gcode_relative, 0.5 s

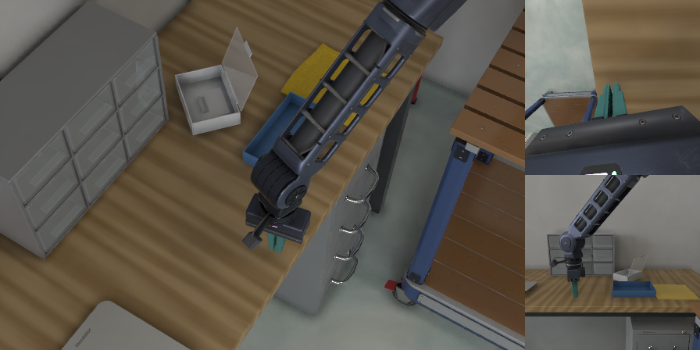R 486 688 40, 0 0 -100, 98 18 0, 4. Camera 135 1343 1337, 29 -49 -82, -85 -53 1

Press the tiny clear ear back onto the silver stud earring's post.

G91 G1 X63.2 Y-42.0 Z18.6 A-0.5 B-0.1 C8.8 S6.1
